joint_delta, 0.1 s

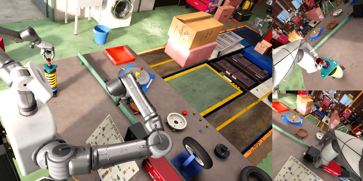R joints 87 44 -54 114 -115 96 -98, 538 -9 1276, 0 9 -100, 100 3 0, 30, tips 14 19 122, 16 82 123, 7 47 80, -11 43 71. L joints 74 129 -117 99 -24 32 108, 360 670 1150, 0 0 -100, -98 18 0, 10, tips 16 -32 134, 16 -69 135, 7 -49 68, -11 -47 60. Torso joints 873. Base. Camera -43 -613 2171, 54 49 -68, 79 -58 21

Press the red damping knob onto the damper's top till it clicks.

R500500500500500500500501t500500500i499500500m500500499r500500500 L499500501501498499502490t501483495i503517495m500500500r500501500 B500500500
